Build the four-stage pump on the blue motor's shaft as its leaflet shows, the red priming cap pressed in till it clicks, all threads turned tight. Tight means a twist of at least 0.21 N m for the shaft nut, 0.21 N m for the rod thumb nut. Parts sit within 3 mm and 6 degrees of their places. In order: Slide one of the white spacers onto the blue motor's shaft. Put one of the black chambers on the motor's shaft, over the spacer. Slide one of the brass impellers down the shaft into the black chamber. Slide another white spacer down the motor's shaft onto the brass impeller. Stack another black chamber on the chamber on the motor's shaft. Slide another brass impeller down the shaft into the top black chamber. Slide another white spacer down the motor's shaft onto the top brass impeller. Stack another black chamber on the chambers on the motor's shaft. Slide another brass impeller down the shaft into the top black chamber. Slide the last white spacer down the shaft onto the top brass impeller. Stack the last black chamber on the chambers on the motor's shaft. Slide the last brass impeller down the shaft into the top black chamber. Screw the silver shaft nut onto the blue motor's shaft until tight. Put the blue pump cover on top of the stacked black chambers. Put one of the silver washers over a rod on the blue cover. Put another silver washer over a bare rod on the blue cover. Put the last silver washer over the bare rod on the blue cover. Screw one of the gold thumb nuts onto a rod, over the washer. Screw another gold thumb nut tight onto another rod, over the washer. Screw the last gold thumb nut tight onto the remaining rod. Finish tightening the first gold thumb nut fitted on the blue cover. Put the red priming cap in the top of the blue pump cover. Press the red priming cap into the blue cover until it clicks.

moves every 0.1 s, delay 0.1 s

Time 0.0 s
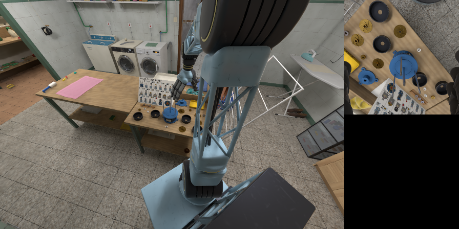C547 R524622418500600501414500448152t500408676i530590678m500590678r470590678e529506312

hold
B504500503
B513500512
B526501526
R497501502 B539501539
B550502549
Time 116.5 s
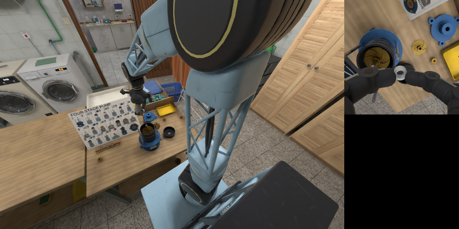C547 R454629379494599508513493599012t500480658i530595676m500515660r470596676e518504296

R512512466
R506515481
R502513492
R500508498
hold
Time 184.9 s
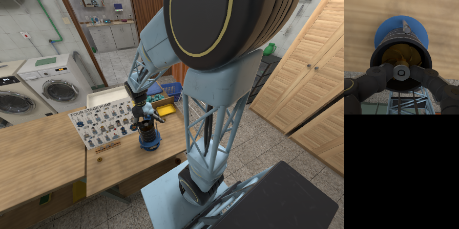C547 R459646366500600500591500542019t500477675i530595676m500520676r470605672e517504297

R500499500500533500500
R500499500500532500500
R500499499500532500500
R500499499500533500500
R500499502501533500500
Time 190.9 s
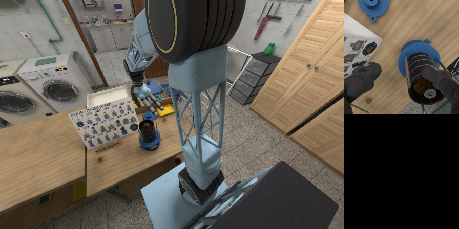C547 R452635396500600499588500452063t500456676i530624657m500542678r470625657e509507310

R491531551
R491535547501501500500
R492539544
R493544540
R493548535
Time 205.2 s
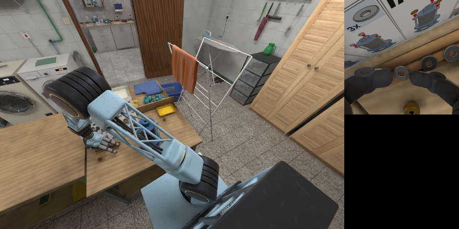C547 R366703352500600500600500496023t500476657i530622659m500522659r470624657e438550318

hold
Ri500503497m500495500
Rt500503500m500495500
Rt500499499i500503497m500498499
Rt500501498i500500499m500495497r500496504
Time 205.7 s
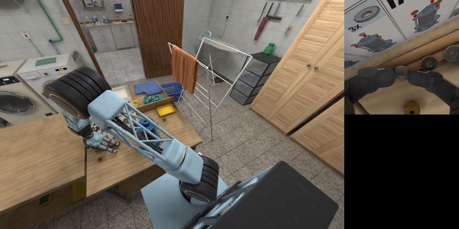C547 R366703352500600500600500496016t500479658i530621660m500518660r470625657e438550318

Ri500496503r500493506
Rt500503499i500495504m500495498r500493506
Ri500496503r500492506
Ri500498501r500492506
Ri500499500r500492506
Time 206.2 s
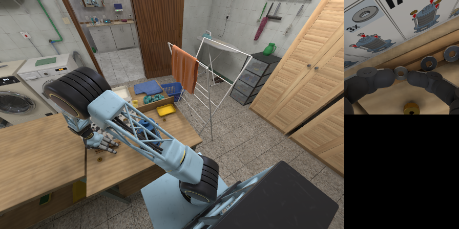C547 R366703352500600500600500496016t500478657i530612667m500518659r470617663e438550318

Ri500501499r500492505
hold
R500494500
R501484500500499500500r500495503
R502467501500497500500i500504497r500494503
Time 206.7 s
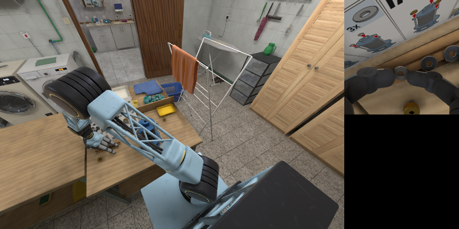C547 R366702351500600500600500496016t500478658i530607671m500517660r470606670e439548317

R505454502500494500500
R509446504500493500500
R514445505500493500500
R519446507500493499500
R524448508499493499500
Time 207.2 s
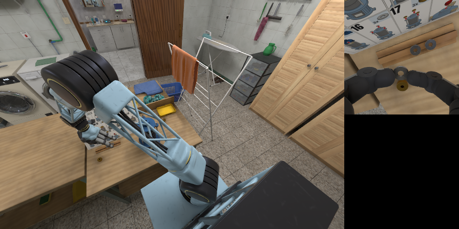C547 R370681353499600500600501505016t500478658i530606671m500517660r470600673e449537315

R528451509499493499500
R532453511499493499500e540473499
R536457512500493499500e541474499
R539460513500493499500e541476497
R542463514500493499500
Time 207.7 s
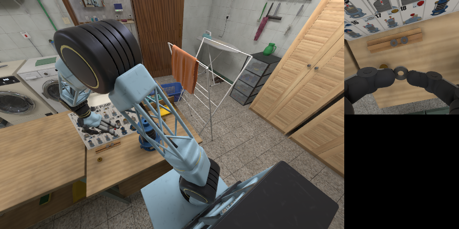C547 R384657358499600500598500517016t500478658i530606671m500517660r470600673e469522313

R543466514499493500500
R546469515499493499500
R548472516499493499500
R549475517500493499500
R550478517500494499500
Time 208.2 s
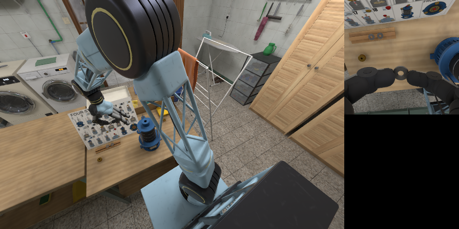C547 R406640365499600500596501530016t500478658i530606671m500517660r470600673e489512309

R551480518
R552483518
R553487517
R553490517
R550495516
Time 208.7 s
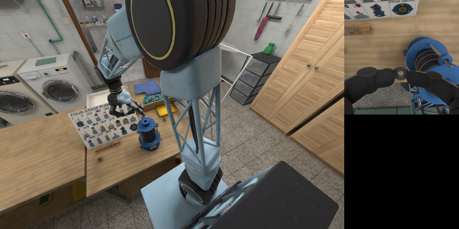C547 R432631374499600500594500535016t500478658i530606671m500517660r470600673e506506303

R544500515
R531505511
R519508507
R508507503
R503504501
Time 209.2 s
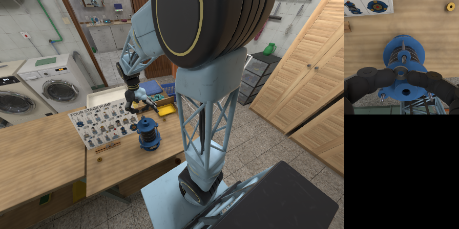C547 R451632380500600500594500535016t500478658i530606671m500517660r470600673e513505301

R501501500500500500500
hold
R500500500
R500502500
R500508499
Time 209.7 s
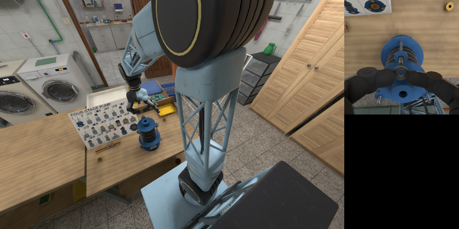C547 R451632381500600500594500535016t500478658i530606671m500517660r470600673e513505301

R500514499
R500517499
R500516500
R501513500
R501511500
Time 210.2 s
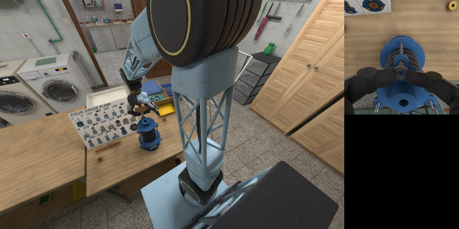C547 R451638380500600500594500535016t500478658i530606671m500517660r470600673e510506304

R500511500
R500512500t500502499i500503498m500498499
R500511500t500501500i500501500m500499500
R500508500t500499500m500501500
hold
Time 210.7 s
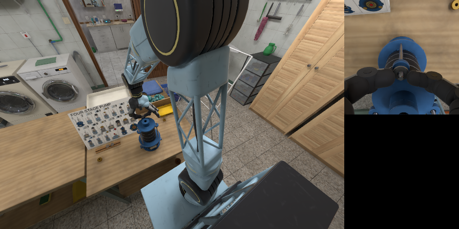C547 R452644380500600500594500535016t500478658i530606672m500517660r470600673e508507306

R500502499t500498500i500499500m500502500
Rt500496500i500507495m500504500r500509495
Rt500497500i500513491m500505500r500515491
Ri500515489r500518488
R500499500t500501500i500511491m500501500r500514490
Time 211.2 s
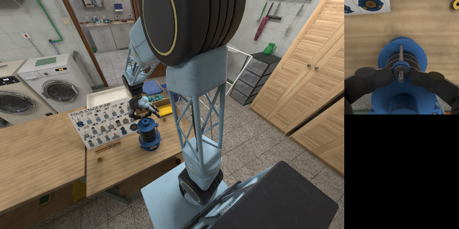C547 R452646380500600500594500535023t500475658i530614666m500522660r470611668e508507307

R500492500t500501500i500507494r500510492
R500483500t500501500r500506495
R496473499t500499500i500503497r500504497
R489467497t500499500
R474471493r500501499
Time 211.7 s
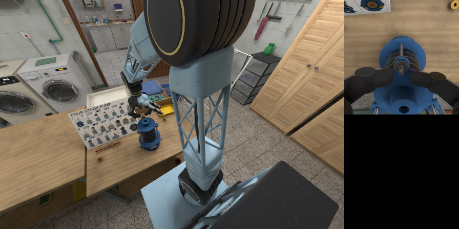C547 R451640380500600500594500535023t500476658i530623658m500522660r470624658e510506304

R460481488
R450494484
R447503483
R447511483500501500500
R447516484500502501500
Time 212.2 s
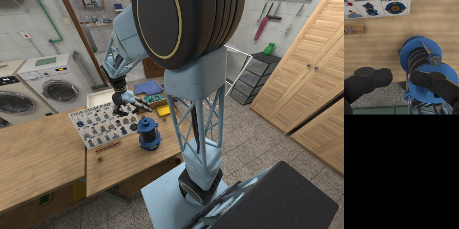C547 R429632373501600500594499535024t500475658i530624657m500522660r470624657e502508305

R449521484500504501500
R452524484500506501500
R454528485500507501500
R455532486500507501500
R458535487500508501500
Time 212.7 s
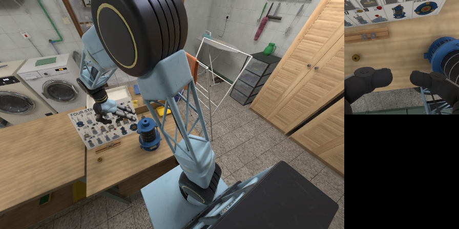C547 R407642366501600500596499527024t500475658i530624657m500522660r470624657e488513310

R460538487500508501500
R464542488501508501500
R467544490501507501500
R471547491500507501500
R474549492500507501500
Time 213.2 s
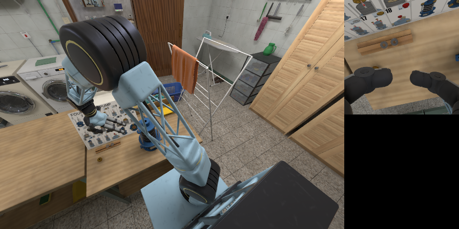C547 R387662359501600500599499514024t500475658i530624657m500522660r470625657e467523314

R479553494500508501500
R484553495501508501500
R490550497501507501500m500501500
R494544498501506501500e478523508
R498534499500504501500e485518509
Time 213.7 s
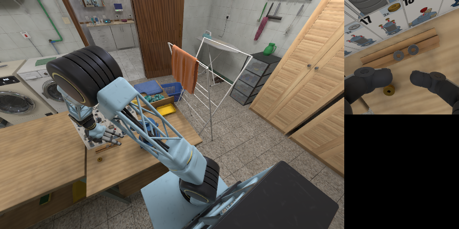C547 R377690356501600500600499500024t500475658i530624657m500522660r470625657e447540318

R500524500500503501500e490512506
R501512500
hold
hold
hold
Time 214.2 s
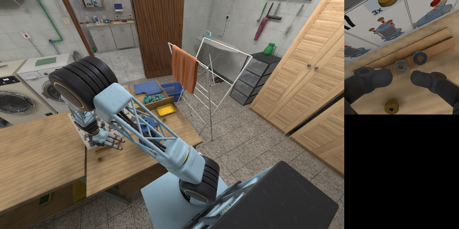C547 R376699356500600500600500496025t500475658i530624657m500523660r470625657e444543319

hold
R500505501
R500511501
R500514501
R500512500
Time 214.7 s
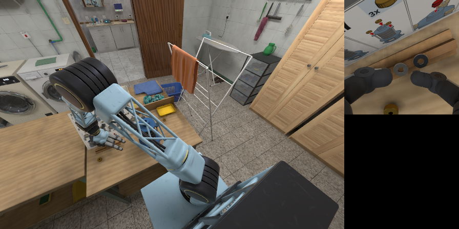C547 R376701356500600500600500496025t500475658i530624657m500523660r470625657e444544320

R501507500
hold
Rt500500501m500500501
Rt500501501m500499501
Rt500505501m500496501
hold
Rm500495500
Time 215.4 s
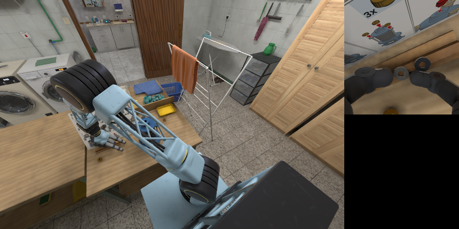C547 R376703356500600500600500496021t500477658i530624657m500521660r470625657e442546320

Rt500503500m500495500
Rt500503500m500495500
Rt500498500m500499500
Rt500500499i500497503m500497498r500497503
Rt500501498i500494505m500496497r500493506
Rt500503499i500493506m500495498r500493506
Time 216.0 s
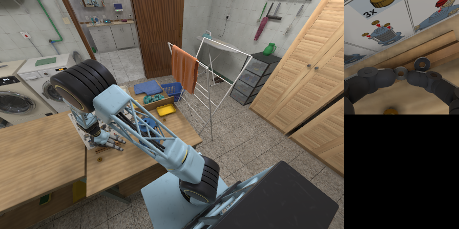C547 R376703356500600500600500496015t500479657i530624657m500517660r470624657e442546320

Ri500492506r500492506
Rt500502500i500492506r500492506
Ri500492506r500492506
Ri500492505r500492505
R500496500i500492505r500492505
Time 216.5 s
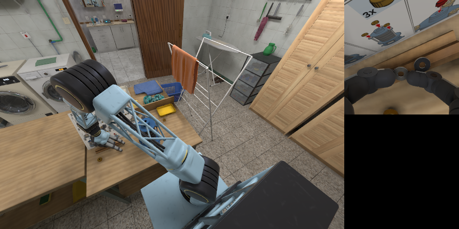C547 R376703356500600500600500496015t500479657i530613666m500517660r470613667e442546320

R500488499i500492505r500494504
R501473499t500503499i500493504r500493504
R504458499
R507448500i500496502r500498501
R511445500r500498501
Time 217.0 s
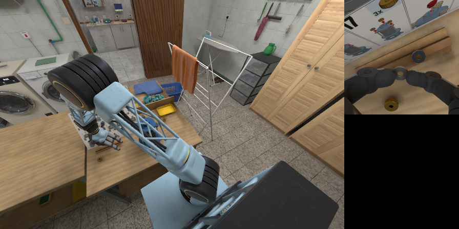C547 R377691356499600500600501496014t500479658i530602673m500516660r470601673e450537316

R515445499e533470490
R519446499e536470490
R524449499e537471489
R527451499e538473487
R532453498e540474486
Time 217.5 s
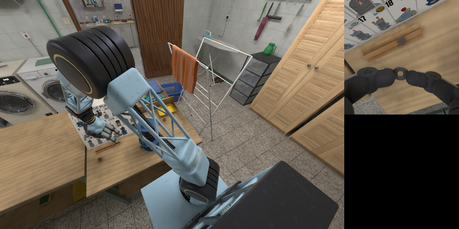C547 R386665355499600500600501496014t500479658i530600674m500516660r470600674e468522310

R536456498e542475486
R540459497
R543462497
R545465498500503499500
R548469498499507499500
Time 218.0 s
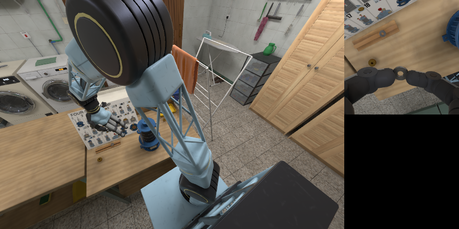C547 R403646354499600500600501497014t500479658i530600674m500516660r470600674e486512304

R549473497499510499500
R552476496499511499500
R553480496500511499500
R555484497500511499500
R553490497500510499500
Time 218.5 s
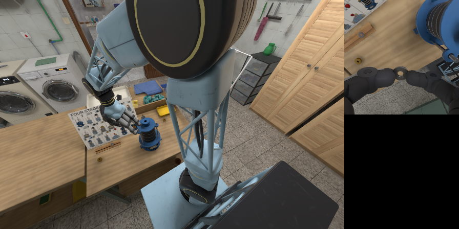C547 R428632353499600500598501481014t500479658i530600674m500516660r470600674e510505295

R548496497499509499500
R536503497499507499500
R523508499500505498500
R511509500500503498500
R504505500
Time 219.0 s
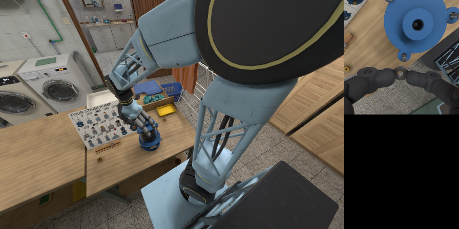C547 R449632351500600500594501467014t500479658i530600674m500516660r470600674e525503288

hold
hold
hold
R500507500
R500513500
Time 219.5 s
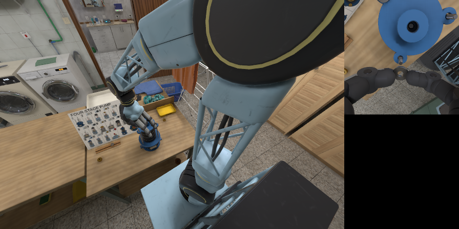C547 R450632352500600500594500467014t500479658i530600674m500516660r470600674e525503288

R500517500
R500517500
R500514500
R500511500t500504498m500497499
R500510500
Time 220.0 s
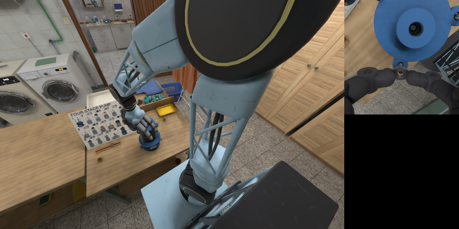C547 R450640352501600500594499467014t500479658i530600674m500516660r470600674e521503290

R501512500t500503498
R500512500t500501499m500499499
R500510500t500499500m500500499
hold
R501502500t500498500m500501500
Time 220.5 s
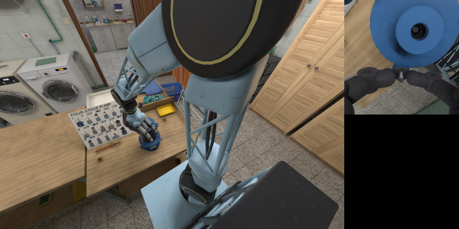C547 R450645352500600500594499467015t500479658i530600674m500517660r470600674e517503292

Rt500498500m500502500
R500500500t500496500i500508496m500505500r500508495
Ri500515491m500505500r500516490
Rt500498500i500518488r500516490
Ri500515489r500515490
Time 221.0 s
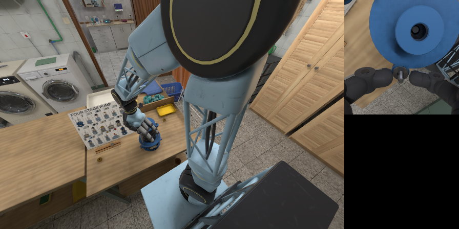C547 R450646352500600500594500467023t500475658i530610668m500521660r470610668e517503293

R500495500i500511491r500510492
R500486500i500507494r500507494
R497475500
R492467501500498501500r500502498
R479469503500495500500i500501499
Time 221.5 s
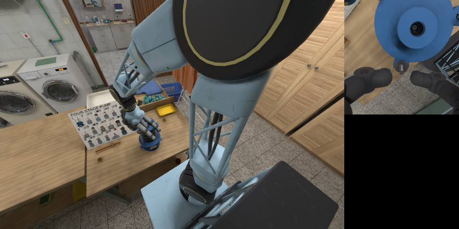C547 R448637352500600500595500467024t500475658i530624657m500522660r470624658e521503290

R462478505500493500500r500501499
R449493507500493499500
R444506507500493500500
R446516507500493500500
R448523507500492501500
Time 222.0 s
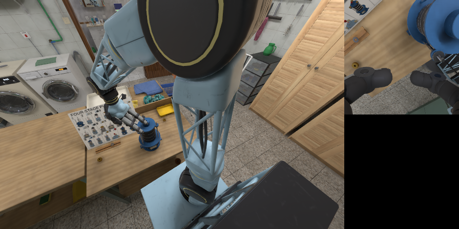C547 R428633354501600500597500478024t500475658i530624657m500522660r470624657e511504295

R449529507500492501500
R452533506500493501500
R456536506500493501500
R459540505500492501500
R463544505500492501500
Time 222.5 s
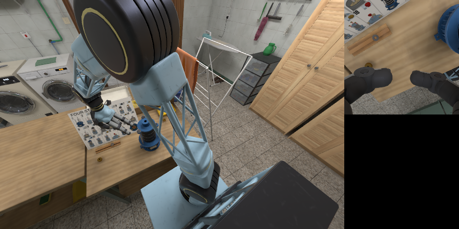C547 R404648357501600500600499490024t500475658i530624657m500522660r470624657e486512305

R466547505501493501500
R470550504501494502500
R475552503
R480554503500498501500
R484555503
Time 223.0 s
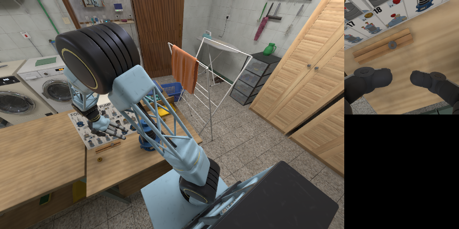C547 R388672359501600500600499500024t500475658i530624657m500522660r470624657e465525315

R488554502
R493549501
R497539500
R499527500
R500516500
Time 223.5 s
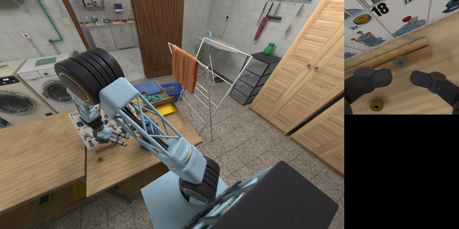C547 R384696360501600499600499501024t500475658i530624657m500522660r470624657e450539321

hold
hold
hold
hold
R500506500
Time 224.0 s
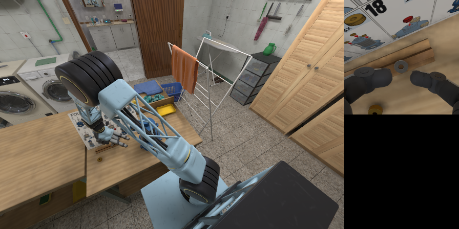C547 R384698360500600500600500501024t500475658i530624657m500522660r470624657e448541322

R501511500
R501514500
R500512501
R500508500
R500503500
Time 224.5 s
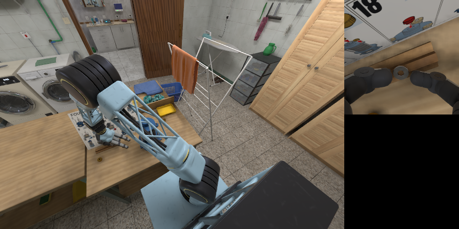C547 R384703360500600500600500501024t500475657i530624657m500522659r470624657e446544323

Rt500500501m500500501
Rt500501501m500499501
Rt500504501m500496501
hold
Rt500504500m500495500
Rt500503500m500495500
Rt500503500m500495500
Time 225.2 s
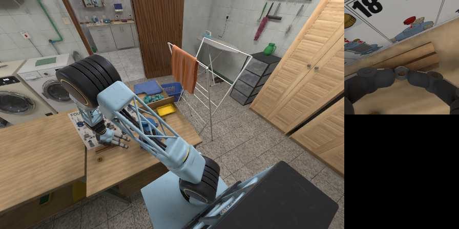C547 R384703360500600500600500501016t500479657i530624657m500518660r470624657e446544323

Rt500499500m500499500
Rt500500499i500497503m500497498r500497503
Rt500501499i500494505m500496498r500493506
Rt500503499i500493506m500495498
Ri500492506r500492506
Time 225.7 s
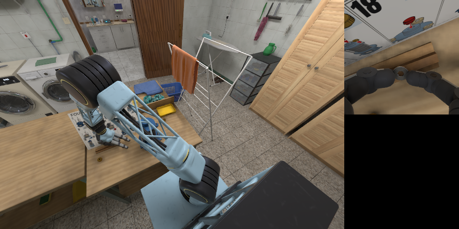C547 R384704360500600500600500501015t500478657i530621660m500517659r470620661e446544323

Ri500492506r500492506
Ri500492506r500492506
Ri500492505r500492505
R500496500i500492505r500493505
R500487500500499500500i500492505r500494503
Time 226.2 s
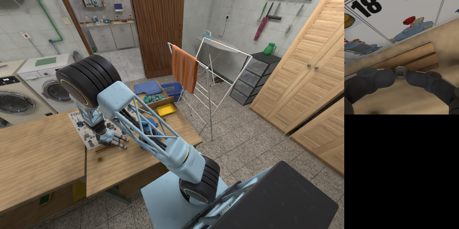C547 R384703360500600500600500501015t500479657i530609669m500517660r470609669e446544323

R501472500500496500500i500493504r500495503
R503457500500492500500e524476495
R504447501500489500500i500496502r500496502e531471494
R506443501500489500500e533471492
R509443500500489499500e534472491
